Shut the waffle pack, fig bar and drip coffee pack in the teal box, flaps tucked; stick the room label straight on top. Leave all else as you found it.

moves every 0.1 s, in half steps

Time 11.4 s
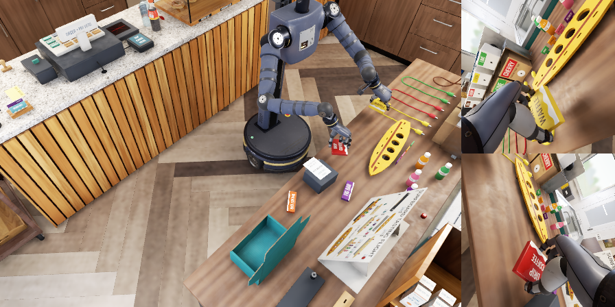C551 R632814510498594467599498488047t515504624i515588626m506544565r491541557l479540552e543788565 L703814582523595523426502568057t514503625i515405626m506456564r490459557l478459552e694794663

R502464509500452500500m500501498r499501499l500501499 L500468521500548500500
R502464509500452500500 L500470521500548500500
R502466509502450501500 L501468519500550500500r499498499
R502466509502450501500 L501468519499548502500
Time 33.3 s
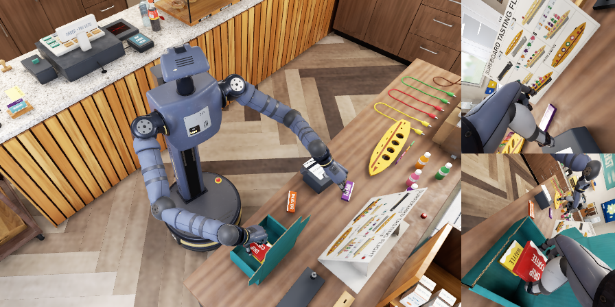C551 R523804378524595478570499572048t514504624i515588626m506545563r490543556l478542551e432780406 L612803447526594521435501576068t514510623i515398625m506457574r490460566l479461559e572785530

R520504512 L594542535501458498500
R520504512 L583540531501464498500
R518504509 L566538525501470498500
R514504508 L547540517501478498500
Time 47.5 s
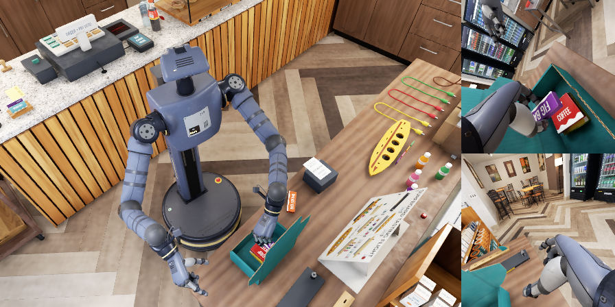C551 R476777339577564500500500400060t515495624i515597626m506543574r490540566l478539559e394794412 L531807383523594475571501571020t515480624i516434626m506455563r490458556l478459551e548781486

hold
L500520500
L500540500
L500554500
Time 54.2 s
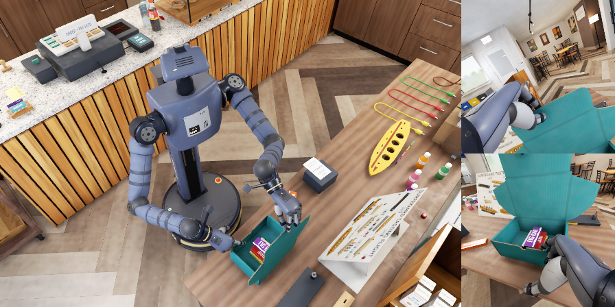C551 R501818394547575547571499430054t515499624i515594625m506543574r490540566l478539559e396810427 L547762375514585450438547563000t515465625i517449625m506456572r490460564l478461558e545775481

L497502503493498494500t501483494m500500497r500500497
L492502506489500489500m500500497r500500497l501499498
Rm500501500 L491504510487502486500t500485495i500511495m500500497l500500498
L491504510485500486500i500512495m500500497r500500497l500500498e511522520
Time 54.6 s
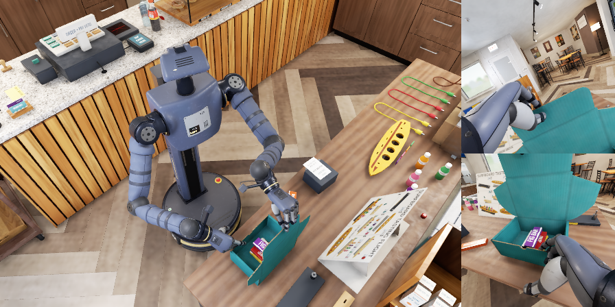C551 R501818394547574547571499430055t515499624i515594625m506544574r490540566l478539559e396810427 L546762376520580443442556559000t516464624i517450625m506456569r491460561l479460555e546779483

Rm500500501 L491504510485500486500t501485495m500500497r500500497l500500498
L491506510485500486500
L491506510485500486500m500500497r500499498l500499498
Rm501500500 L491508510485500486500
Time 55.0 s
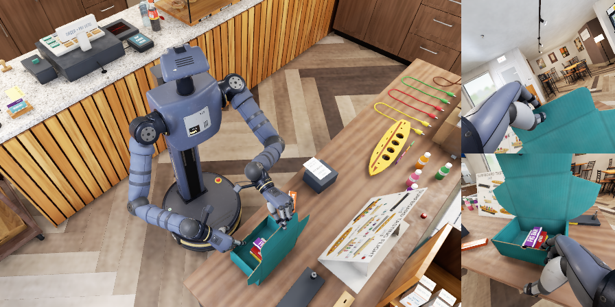C551 R501818394547575547571499430055t515499624i515594625m506544575r490540566l478539559e396810427 L544763378528572436447567553000t516464624i517449625m506456566r491460558l479460553e547784487

L490512512484500483500
L488516513481500480500m500499498r499499499l500499498
L488520513479498480500
L488524513479498478500
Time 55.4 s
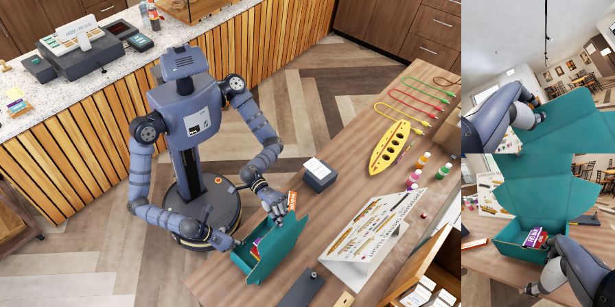C551 R501818394547575547571499430055t515499624i515594625m507544575r490540566l478539559e396810427 L541764381538555426459582540000t516464624i517448626m506455563r490459557l478458551e547791492

L490528512479500478500i502515494r500499499e502530530
L491532510479500478500
Rm500500499 L490540512477500477500
L490548512475500477500
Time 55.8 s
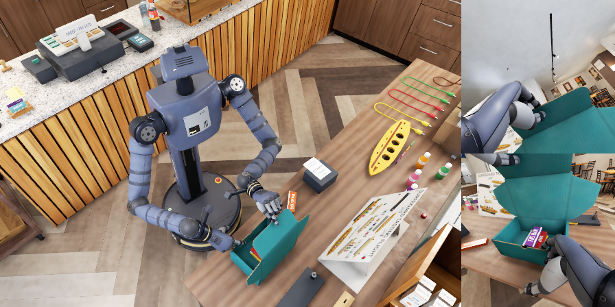C551 R501818394547575547571499430055t515499624i515594625m507544574r490540566l478539559e396810427 L538768384545538419472592528000t516462624i517449625m506455563r490458556l478458551e546797498

Rm499500499 L493554510476498475500
L493558509478498475500
L499564504481500480500
Rm500499501 L502564499483500485500e495508505
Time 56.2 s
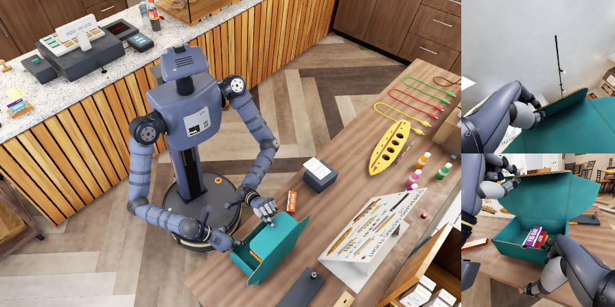C551 R501818394547574547571499430055t515499624i515594625m506544573r490540566l478539559e396810427 L536779386550513414490599510000t516461624i517448626m506455563r490458556l478458551e544804503

L508556494489500489500
Rm500500501 L510542493494500492500
L508526494
hold
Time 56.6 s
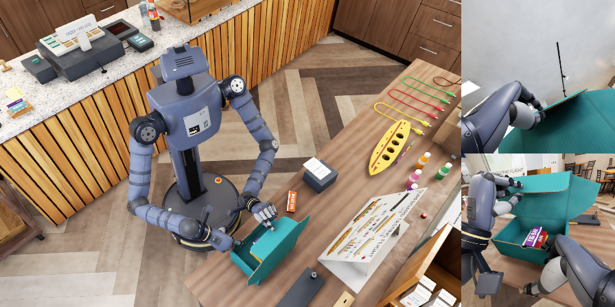C551 R501818394547574547571499430054t515499624i515594625m506543574r490540566l478539559e396810427 L536785386550506413496600504000t515462624i516447626m506455563r490458556l478458551e543804502

hold
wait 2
R503484497t500509500i500492500 L502494501507500506500t501494498i501508497
R505464491t500512500i500488500 L499480504511498511500t501500500i500501500
R502452480502504499500t500512500i500489500 L496472505515498514500t500501500i500498500
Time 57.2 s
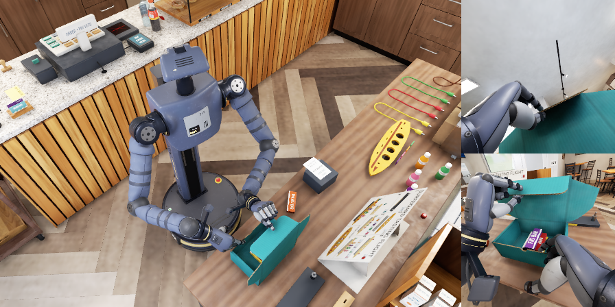C551 R501816394547574547571500430048t515504624i515590626m506543575r490540566l478539559e397809425 L536783386550509414494600506000t515463624i516448626m506455563r490458556l478458551e543804503

R494450469503508497500t500511500i500504500 L496468505515500514500t500503500i500497500
R482450451504512493500t500510500i500508500 L494464507515500514500t500504500i500497499
R475454435505518491500t500501500i500494500m500500499 L493462510517500515500t500508500i499488499m500501503r500501502l500501501
R469456425507520490500t500499500i500497500 L487454515517500519500t500515500i498478497m500501506r500503503l500502505
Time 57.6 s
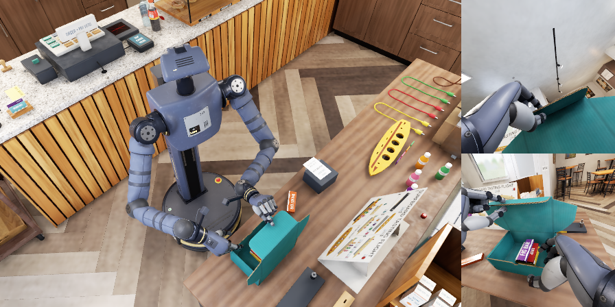C551 R499805385553571545566499425034t515517624i515590626m506543575r490540566l478539559e397806421 L535777387548524416483597517001t515466624i516444626m506455563r490458556l478458551e544804504

R472454422508520488500t500502500i500490500 L488448522518500524500i499476496m500501507r500501506l500501504e501490488
R484458417505522489500t500503500i500490500 L508468538514500533500t500508500i500489500m500500505r500501504l501502504e509496507
R497466414505522489500t500503500m500500501 L535498553507500543500i500500501m500500505r500500503l501501504e514512533
R507470415507522490500t500502500 L555518563501500550500i500505502m500500504r500500502l501501504e517522552
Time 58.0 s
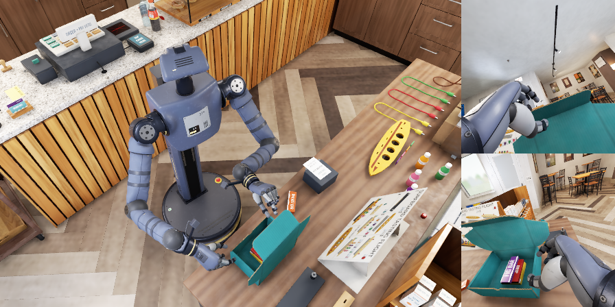C551 R495794364567563538551498414026t515518624i515575626m506543574r490540566l478539559e399801417 L536770396538545419458586528025t515480624i515423624m506457571r490460562l479461556e545804506

R509472415507522490500t500506499i500494499m501500500 L563524563498500553500r500500502e518524561
R507474421505520491500t500502500i500499500 L564526559498500553500r500500502e518518563
R509480430505518491500 L566526554498500551500r500500502e518512563
R518486443505516491500i500502500 L575526544498500551500e521506558
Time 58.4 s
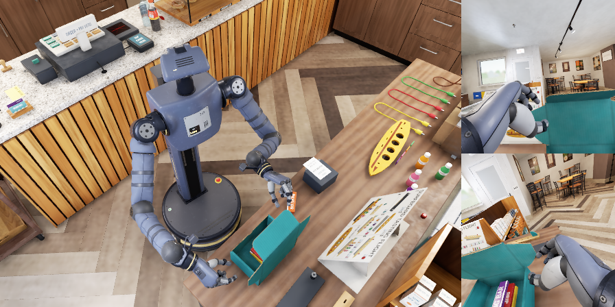C551 R497788347577556531538499407022t515521624i515572626m507543574r490540566l478539559e407796412 L549776409518555418428564527023t515480624i515427625m506457574r490460565l479461559e549808519

R528492452502514492500t500499500m499500501 L584528534498498551500r500500501e523500550
R532496461502512494500 L586528528498498551500e525494544
R531498471503510497500 L581526523497500549500e523490537
R525500478503510497500 L569524505498500545500e517490519
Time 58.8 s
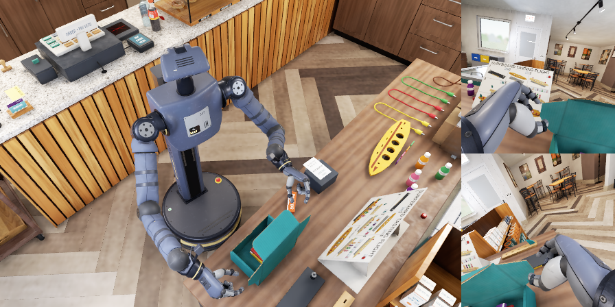C551 R504787337582551525530500405023t515520624i515573625m506543575r490540566l478539559e415793410 L567782415496556417409532526023t515480624i515427625m506457574r490460566l479461559e554808529

R517500484501508496500 L556520486499500539500
R509500490 L543514473499500533500
L534514468498500529500
L524510473498500520500
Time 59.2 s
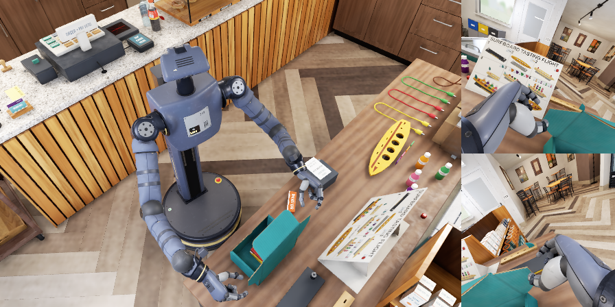C551 R507787335584550523526500404023t515520624i515573625m506543575r490540566l478539559e417792410 L576786411483552417404509526023t515480624i515427625m506457574r490460566l479461559e556805526

L517508482500498515500
L511502491500498508500
hold
hold
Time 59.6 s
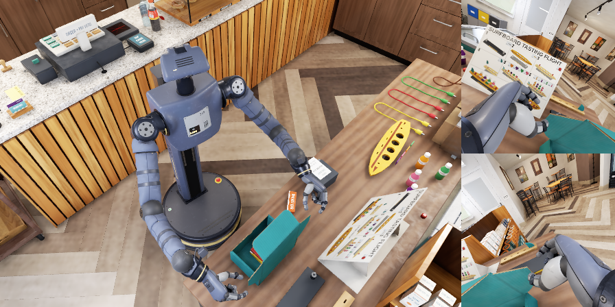C551 R507787335584550523526500404023t515520624i515573625m506543575r490540566l478539559e417792410 L579787408478550416403500525023t515480624i515427625m506457574r490460566l479461559e556804524

hold
hold
hold
L498502499
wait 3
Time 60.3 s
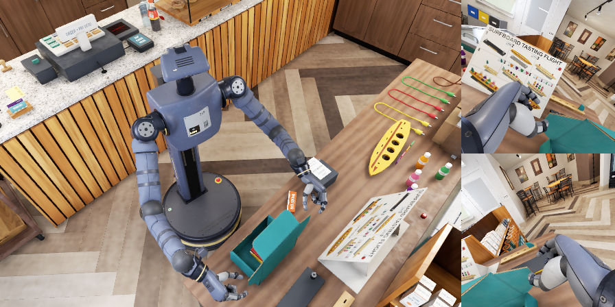C551 R507787335584550523526500404023t515520624i515573625m506543575r490540566l478539559e417792410 L579787408478550416403500525023t515480624i515427625m506457574r490460566l479461559e556805524

R510504507t500505500i500495500 L493504490500502500500t500495500i500504500
R520508516500502500500 L487508478
R524510519t500505500i500495500 L484508475i500504500
R522508519t500504500i500495500 L481508478t500496500i500504500
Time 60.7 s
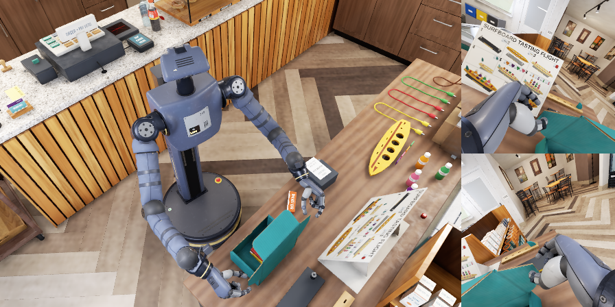C551 R511789338584550522525500403015t515526624i515569626m506543575r490540566l478539559e418794411 L576789403477550416404500526017t515475624i515430625m506457574r490460566l479461559e554805521

R519506520t500504500i500495500 L481508480t500496500i500504500
R517506519t500504500i500495500 L480506482t500496500i500504500
R514506516t500504500i500495500 L483506485t500496500i500505500e494500490
R511506511t500504500i500494500 L489506489t500496500i500505500
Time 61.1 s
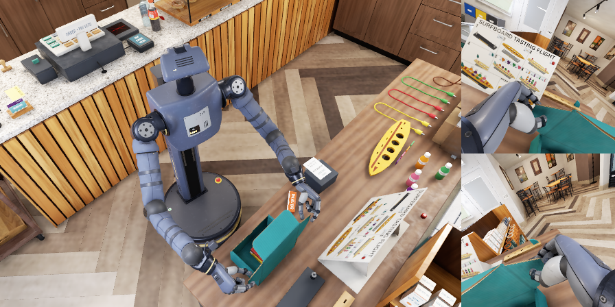C551 R514790341584550522525500403009t515530624i516563626m506543575r490540566l478539559e420796413 L572790400477550416404500526010t515471624i515435625m506457574r490460566l479461559e552806517

R507502506t500504500i500494500 Lt499496500i500505500
Rt500504500i501494500 Lt499496500i500505500
Rt500504500i501494500 Lt500496500i501505500
Rt500504500i501494500 Lt500496500i500505500
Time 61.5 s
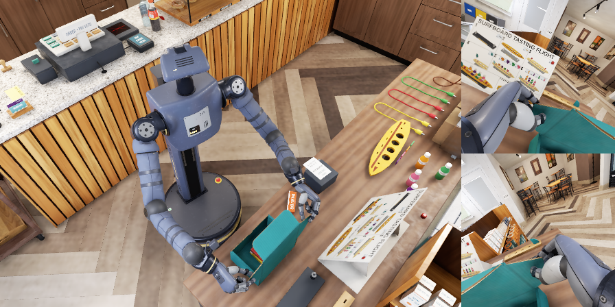C551 R515790342584550522526500403000t515535624i516556626m506543575r490540566l478539559e420797413 L572790399478550416403500526001t515466624i516442626m506457574r490460566l479461559e551806517

Rt500505500i501494499 L498500499t500496500i500505500
R499500502t500501500i500497499 L498500501500498500500t500496500i501505500
R495500509500508500500t500506498i500494498m500500499l501500499 L492500506500492500500t500496500i501506500
R489500518500518500500t501510496i501491496m500500497r500500497l501500498 L482500512500484500500t500498499i500503499
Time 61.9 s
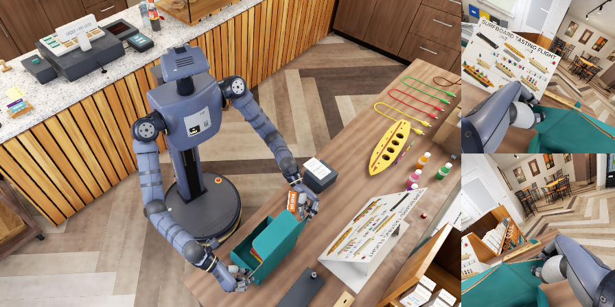C551 R514790343584550520523500403000t515536625i516553626m506543575r490540566l479539559e419798414 L571791400480550416403500524000t515463625i516445626m506457574r490460566l479461559e550806517

R486502529500526500500t501512496i502489496l501500497 L471500515500474500500t501494497i501507497m500500499r500499499l500499499
R485500537500532500500m501500497r500500497 L463500515500466500500t501489496i501510496m500500497r500500497l500500498e454524479
R490500543500536500500m501500497r500500497l501500498 L456500510500462500500i502511496l501500497e466512474
R495500548500538500500t503509497i502488495m500500497r500500497l500500498 L451500505500462500500m500500497r500500497l501500497e479498465
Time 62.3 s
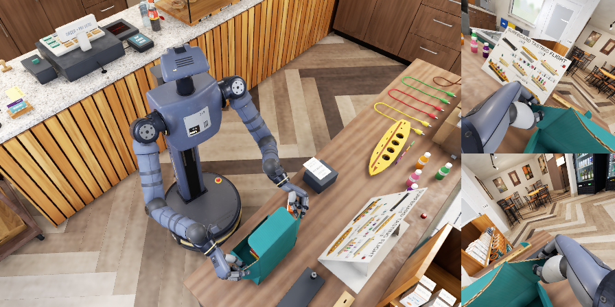C551 R510791350586550497497500400000t513541623i517553626m507543570r490540562l479540556e417807422 L564791403503550414400500497000t513458623i516445626m506457571r490460563l479461557e542811513

R506502552500538500500t504507498m500500497r500500497l500500498 L449500496500462500500t503494498m500500497r500500497e479490455
R515500552500536500500e537530548 L447500487500464500500m500500497r500500497l500500498e476482445
R522500548500530500500t503505498m500500497r500501497l500501498e527514528 L452500480500470500500m500500497r500500497l500500498e476478444
R526500540500524500500e523506515 L459500476500476500500e473482449
